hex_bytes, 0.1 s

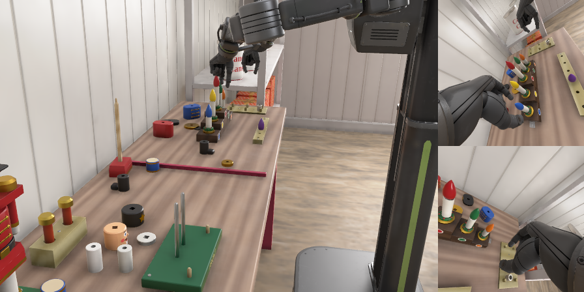R 128 303 1704, 0 100 0, -80 0 60, 18, tips 12 18 105, 13 60 105, 6 36 62, -8 34 55, -18 32 50. L 22 293 1416, 0 100 0, 38 0 -93, 21, tips 13 -16 105, 13 -63 105, 5 -36 62, -8 -34 55, -18 -32 50. Base. Camera 507, 0 34 94, 100 -1 0

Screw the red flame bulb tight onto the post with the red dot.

done
